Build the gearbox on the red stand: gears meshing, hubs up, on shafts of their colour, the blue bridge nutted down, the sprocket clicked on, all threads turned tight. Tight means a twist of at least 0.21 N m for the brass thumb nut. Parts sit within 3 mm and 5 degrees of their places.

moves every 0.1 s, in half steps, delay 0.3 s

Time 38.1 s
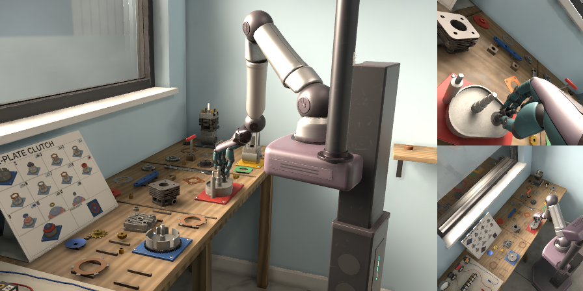C515 R507634657497600507411494544015t514532624i522561625m504563625r487558621l474558608e533499623

R506546495
R508546494488502499500m500497499l499505502
R508546494
hold
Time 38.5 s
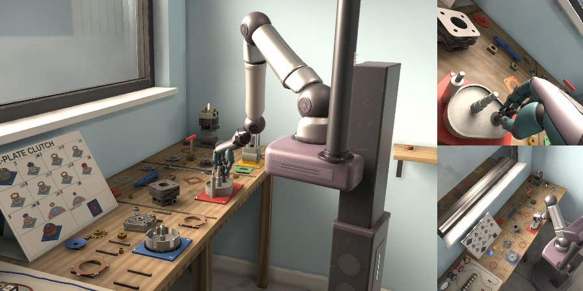C515 R506635658497599510411493544015t515531624i521561625m504562625r487558621l474558607e531500623

Rl499506504
hold
Rl499506504
R508538494
R507522496482498500500
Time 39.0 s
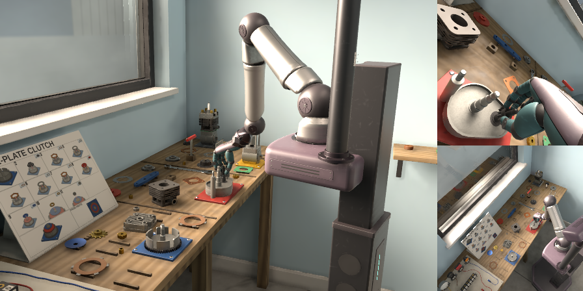C515 R506635658498599512410492544015t516531624i521560624m504562624r487558621l474558605e530501623

R508506498482492500500
R508504498485488501500
R505506497488488502500
R504508498490498503500t501511497i499493498l498504502
R503510496492506502500
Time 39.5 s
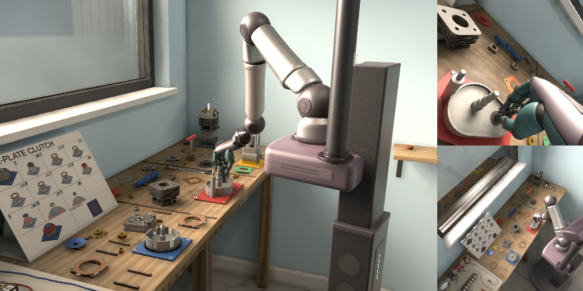C515 R507634658498600510409495541014t515533623i522562625m504562624r487558621l474558607e533499623

R504510498494514501500
R502508499494518501500m501496499l499501501
R502506499496520500500t501506498i499495498m501497499
R501506497496520500500
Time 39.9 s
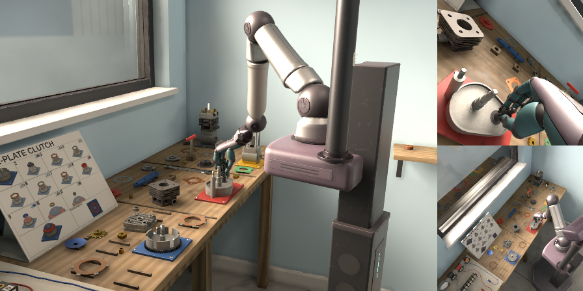C515 R507635658497600507409495541013t515534623i521562625m503562625r487558621l474561608e534499624

R503506496496510500500t501509498i499495499m500497499
R504508495496498500500t501511497i500496499r500499500
R505508497496490502500t501512497m500496499
R506508499496488502500i500496499
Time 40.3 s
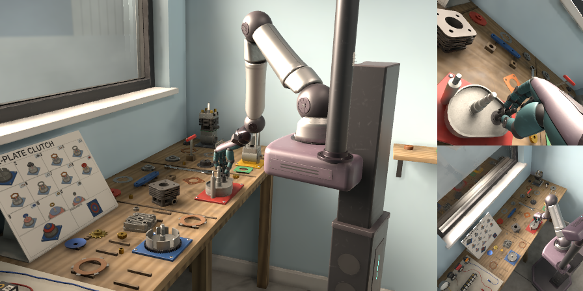C515 R507634658498600507413495550012t516534623i521559624m504562625r487558621l474562609e532499623

hold
hold
R504508498497500499500
Rt500508497i500497499m500497498
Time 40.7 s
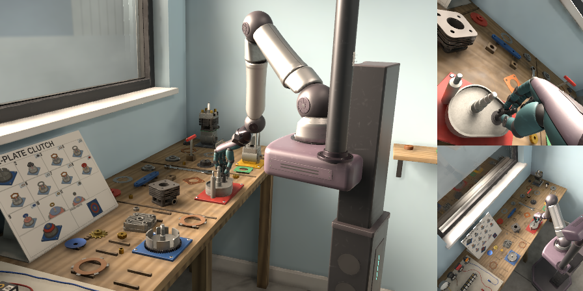C515 R507634658497600506411495546011t516535624i521559624m504562625r487557621l474562609e534499624

Rt499503499i500499500m500498499
R504506498
R504502498t500501500i499500500m500499500
R504498498t500499500i500501500m500501500r500501500l500501500
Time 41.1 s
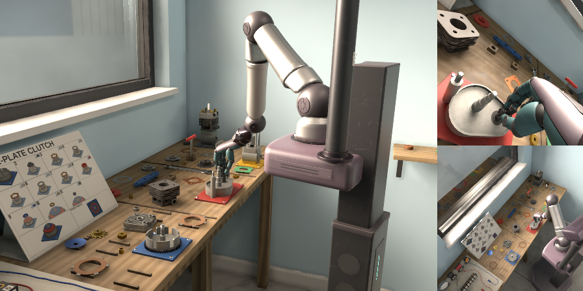C515 R507635658497600506411495545011t516534624i521559624m504562625r487557621l474562609e534499624

Rt500497500i500503500m500503500r500504500l500504500
Rt500495500i500505500m500506500r500506500
Rt500490500i500510500m500508500r500513500l499511500
Rt499492500r500511500l499511500
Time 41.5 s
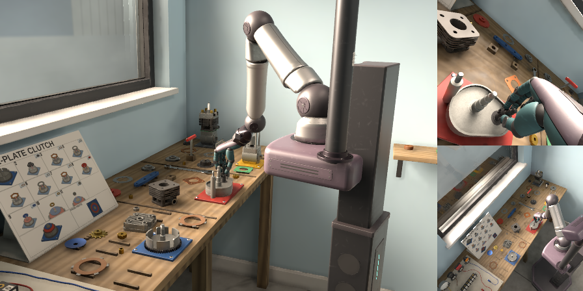C515 R507634658498600506411495545013t516533624i521560625m504562625r487557621l474562609e534499624

Ri500506501r500508500l499509500
R502496499l499503500
R502490499l499499500
R502480499
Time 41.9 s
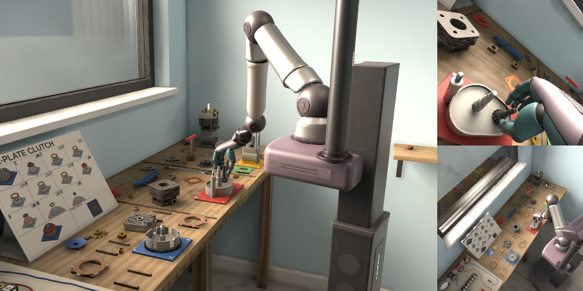C515 R507634657498600505411496545031t515524624i521570625m504571625r487570621l473574609e535499624

R502468499l500499500
R502460499t500499501
R502460499
R501466497
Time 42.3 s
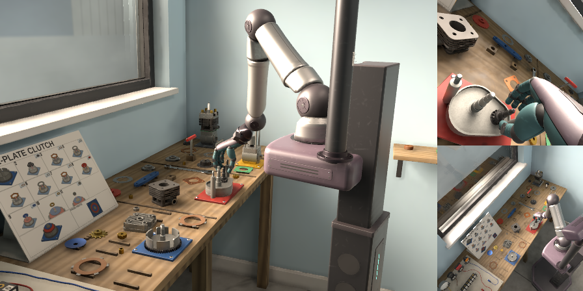C515 R507632658497600505411495545033t515523624i521571626m504571625r487571621l472574609e535498623

R501476497
R502484499
hold
R502496499
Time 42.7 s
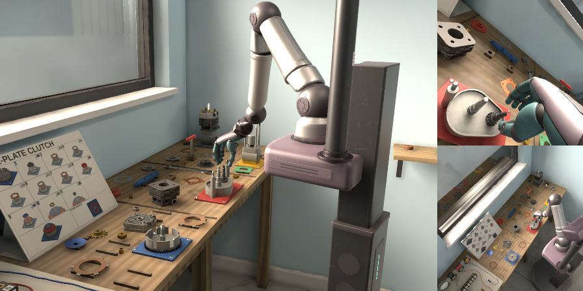C515 R507626657497600505411495545034t515522625i521571626m504571625r487571621l473574609e539492620

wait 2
Rt500499500i500502500
Rt500492501i499511502m500492496r500495498l500499500
Rt500480501i497523501m501476477r501481486l503485496
Rt500471499i495529498m502475462r502470467l506468479
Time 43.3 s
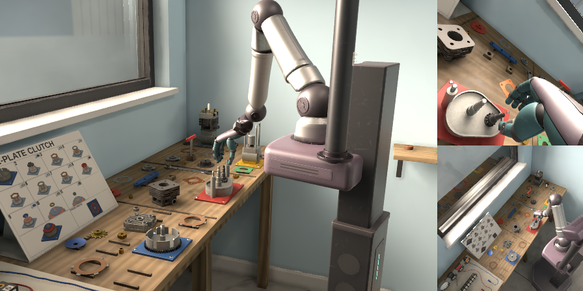C515 R507624657497600505411496545034t515522625i521571626m504571625r487571621l473574609e540490619

Rt500473497i497524496m500484461r503475453l506467461
Ri496515497m500495475r501489461l502480459
Rm501498489r501499478
Rm501498493l500501488
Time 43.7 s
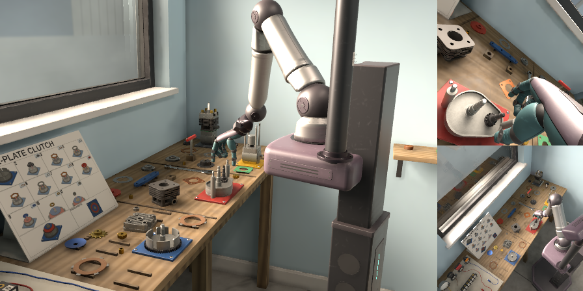C515 R507624657497600505411496545056t515500626i518596626m505546596r489546598l478549597e540490619

Rm501499495
Rr500500498l500501497
R502498499t500504501i499496501l501501498
R502492499t500516501i499482499
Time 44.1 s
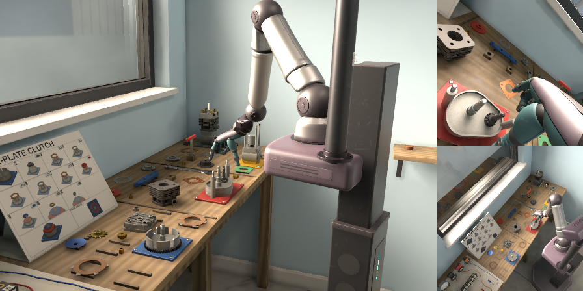C515 R507624657497600505411496545072t515488623i516606624m506543576r490540568l478538562e540490619

R502480499t500516499i500483498
R502458499t500514496i500486493
R502436499t500510490i501487484
R502420499t501511484i501489486
R502414499t501510487i500497493
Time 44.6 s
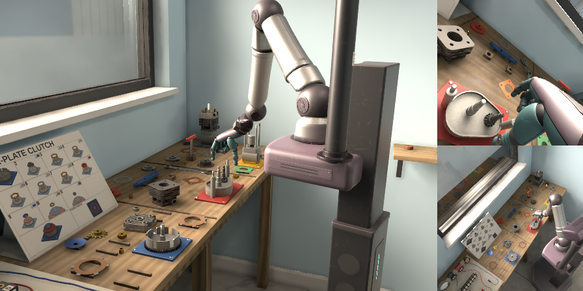C515 R507622657497600505411496545048t515503623i515588623m506543575r490540566l479539560e542488617

R502424499t500504492i500498497
R502442499t499499500i500501500
R502464499t500501501i501497498m500500499r500500499l500500499
R500478500t500501500i500499499m500501500r500499500l500499500
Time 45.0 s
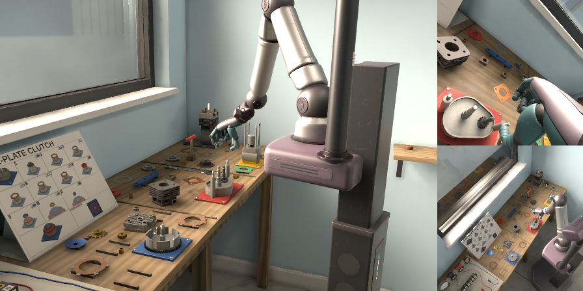C515 R507611657497600505411495545030t516515609i516577609m506543575r490540566l479539560e549481610

R499486498t500504498i500496498m500500499r500500499l500500499
R502492499t501506498i501494498m500500497r500500497l500500498
Rt500499499i500500501m500500499r500500499l500500499
Rt500499499m500500501r500500502l500500501
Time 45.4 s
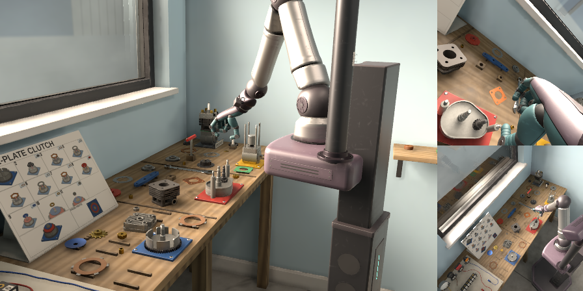C515 R507602658498600505411496545028t516516608i516576607m506544574r490540566l479539559e553476604

Rt500498500r500500502
Rr500500502
B501498500
B504492500
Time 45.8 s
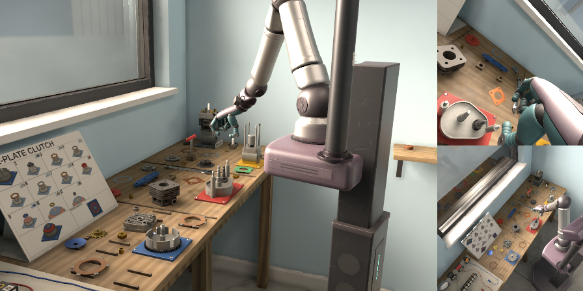C515 R507602658498600505411496545026t516518607i516574608m506543573r490540564l479539558e554476604

R502500499 B509484500
B513477500
B517470500
B521464500
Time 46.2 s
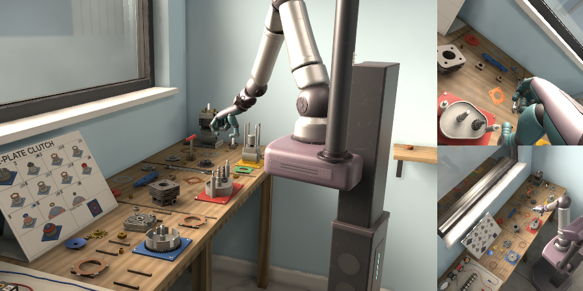C515 R508602659498600505411495545027t516518607i516575608m506543574r490540566l478539559e554476608

B524458500
B526453500
B529448500
B531444500
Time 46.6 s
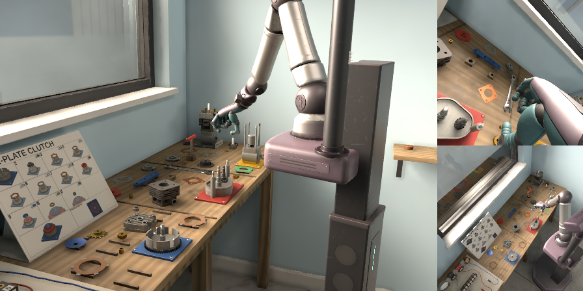C515 R509602672498600505411496545027t516518607i516575608m506543574r490540566l478539559e555476620

B533442500
B534440501
B535438501
B535437500
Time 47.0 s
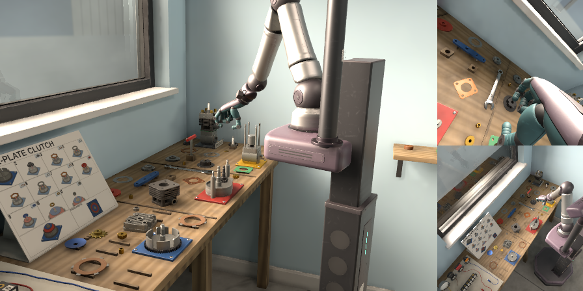C515 R511602698498600505411496545027t516518607i516575608m506543574r490540566l478539559e558476644

B534438500
B534440500
B533442500
B531445500
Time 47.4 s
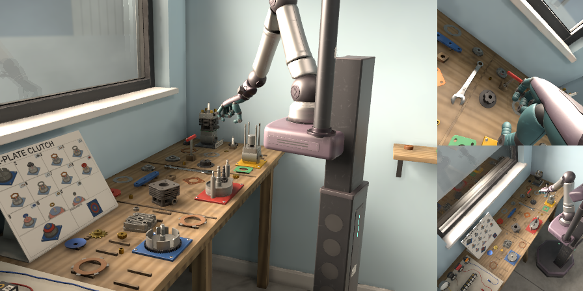C515 R514602728498600505411496545027t516518607i516575608m506543574r490540566l478539559e560476675

B528449500
B526454500
B523459500
B520465500
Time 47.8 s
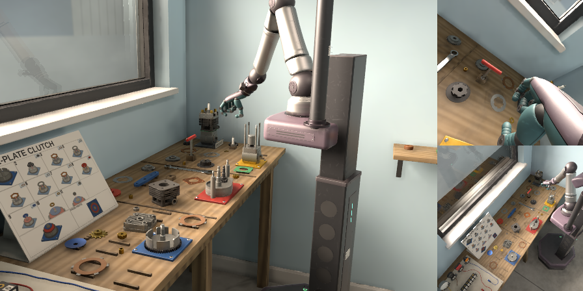C515 R517602757497600505411496545027t516518607i516575608m506543574r490540566l478539559e563476704

B516471500
B512478500
B508485500
B504493500
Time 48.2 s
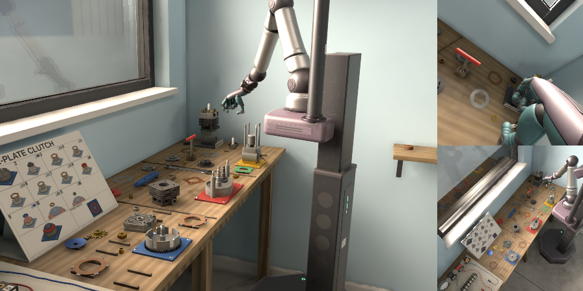C515 R519602778497600505411496545027t516518607i516575608m506543574r490540566l478539559e565476724

hold
hold
hold
hold
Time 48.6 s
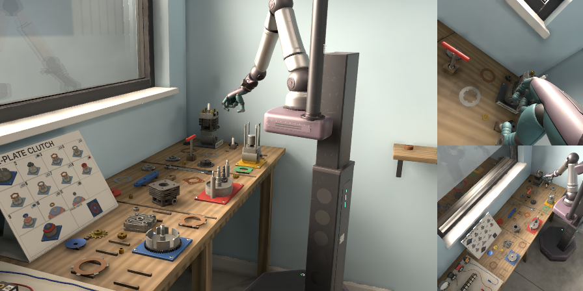C515 R520602786497600505411496545027t516518607i516575608m506543574r490540566l478539559e566476732

R503500501
R509502504502504504500
R516508510504508507500
R526518516509516513500
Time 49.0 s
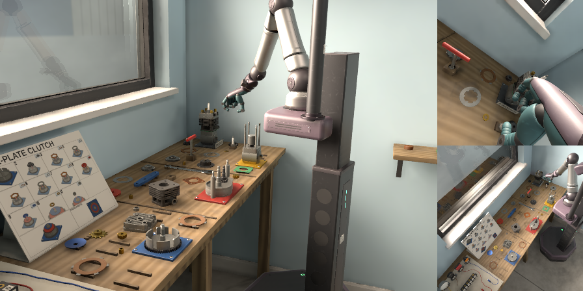C515 R520602785498600505411496545027t516518607i516575608m506543574r490540566l478539559e566476732

R533528521516524519500e468522526
R539536527524534524500
R543542531529546530500
R551548537532558535500
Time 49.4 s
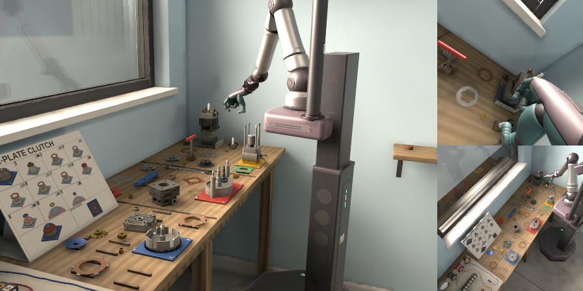C515 R522604788492599508414489550027t516518607i516575608m506543574r490540566l478539559e564478735

R558556542528572537500
R562562545519582537500
R559570544498588535500
R553576542476588537500
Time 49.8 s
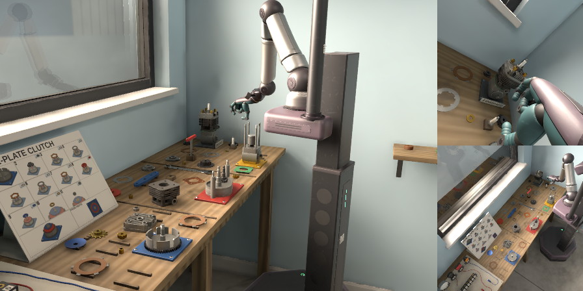C515 R529612794479594528436465569027t516518607i516575608m506543574r490540566l478539559e553490747

R544582538455580539500
R535586533442570539500
R527584526441556538500
R519578519448542534500
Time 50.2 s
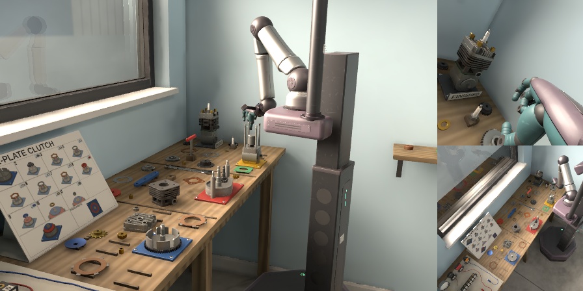C515 R539624802477590537487460591027t516518607i516575608m506543574r490540566l478539559e551503758

R513566511465528523500
R507548505481514512500
R502532499
R502520499
